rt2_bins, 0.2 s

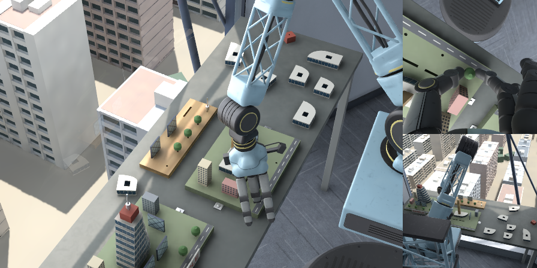R 425 96 55, -22 -1 -97, -43 90 9, 19, tips 0 -23 176, 30 106 171, 0 20 178, -30 105 171. Base. Camera 99 1195 1466, 28 -63 -72, -91 -41 0

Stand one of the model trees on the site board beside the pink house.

0 128 128 126 128 128 128 248 128 127 128 128 128 128 128 130 129 128 128 128 128 128 128
